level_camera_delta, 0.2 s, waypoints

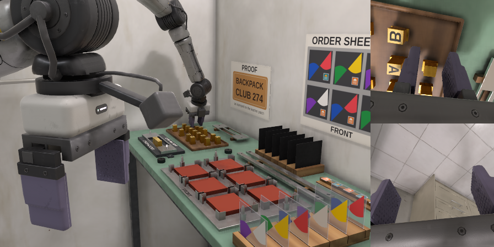R -105 156 338, 0 100 0, -35 0 -94, 94. L 42 401 1567, -13 94 32, 93 0 37, 32. Base. Camera 1326, 0 25 97, 100 2 0

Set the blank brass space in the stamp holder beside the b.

R500500500 L500508500500500500500 B500500500
